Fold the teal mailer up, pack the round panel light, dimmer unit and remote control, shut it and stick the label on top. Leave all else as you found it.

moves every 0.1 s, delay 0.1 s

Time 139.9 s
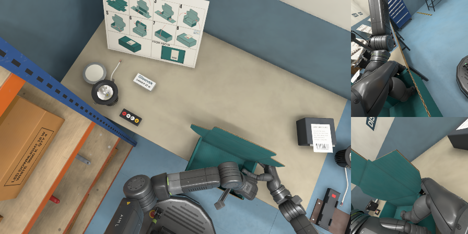C577 R571729259408514537539514591057t515511624i521583625m504583625r487583621l473586609e619677157 L565743232500600500412500548020t516469624i521434625m504434624r487435621l472436610e471704233

Lt503469487m500507497
hold
Lt503469487i500519494m501509497r501504499l500503499
Lt503472487i500520493m501510497r501504499
Li499520493m501510497
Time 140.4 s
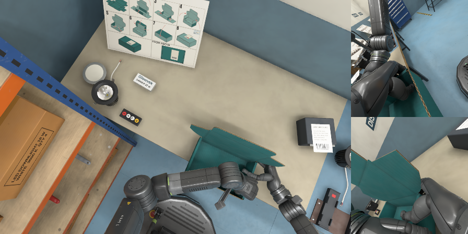C577 R572729259408514537539514591057t515511624i521583625m504583625r487583621l473586609e619677157 L566743232500600500412500548008t515460621i521437624m504437623r487437621l472437609e471704233

Lt503478489i499521493m500510497r500503499
Lt503476488i499521492m500510496
Lt503474486i499522491m500511496l500501500
Lt503471484i498522490
hold
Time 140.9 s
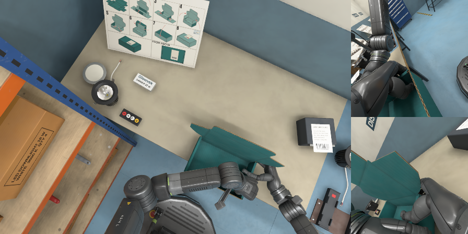C577 R572729259408514537539514591057t515511624i521583625m504583625r487583621l473586609e619677157 L566743232500600500412500548003t516458621i521440625m504440624r488440620l472439609e471704233

R498499499
hold
hold
R499498499
Rt500499500
